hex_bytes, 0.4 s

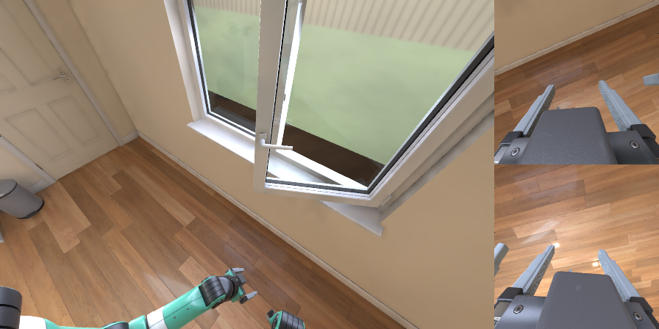R 100 846 15, 0 100 0, 54 0 -84, 80. L 1 843 159, 40 88 26, 54 0 -84, 80. Base. Camera 1828, 0 74 67, 100 0 0

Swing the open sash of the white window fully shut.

800800800800800800000800800800800800800000A4FDCE57F
